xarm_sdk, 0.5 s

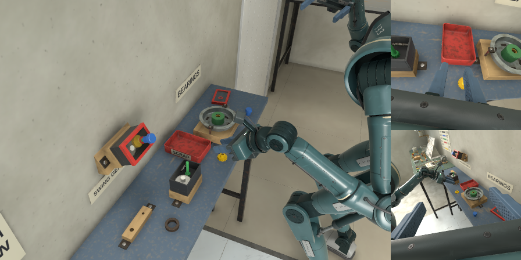R 329 -49 1146, 14 96 -25, 99 -13 8, 110. L 357 439 888, 81 3 -58, 3 -100 1, 27. Camera -31 1033 1530, 49 -60 -64, -78 -63 0
right.set_servo_cartesian([328.6, -49.5, 1145.8, 162.5, -74.8, 99.6])
right.set_gripper_position(850)
left.set_servo_cartesian([357.2, 439.0, 887.7, 179.5, -54.2, 2.4])
left.set_gripper_position(212)

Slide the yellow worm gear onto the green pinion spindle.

right.set_servo_cartesian([328.6, -49.4, 1145.8, 162.4, -74.8, 99.7])
left.set_servo_cartesian([350.2, 404.3, 854.4, 179.2, -55.7, -5.3])
